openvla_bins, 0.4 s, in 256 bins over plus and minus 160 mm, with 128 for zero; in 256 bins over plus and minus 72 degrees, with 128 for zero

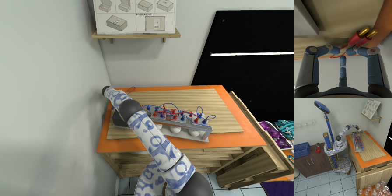R -221 5 986, 10 18 98, -77 -61 19, 17, tips 0 -17 133, 12 10 132, -15 9 132. Base. Head -3 46. Camera 1597, 0 -70 -72

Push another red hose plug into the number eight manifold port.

128 125 126 128 128 128 32 128 128 128 129 127 129 128 128 128 128 128 128 128 128
